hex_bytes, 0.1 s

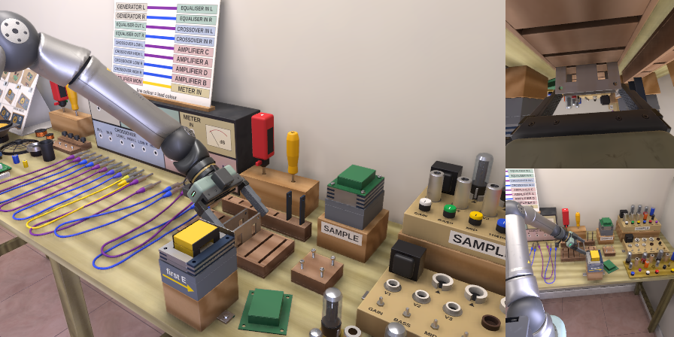R -31 470 767, 62 61 -48, 61 0 79, 110. Camera 539, -1 41 91, 100 3 0

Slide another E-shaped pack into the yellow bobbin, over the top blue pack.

803801803800800800563
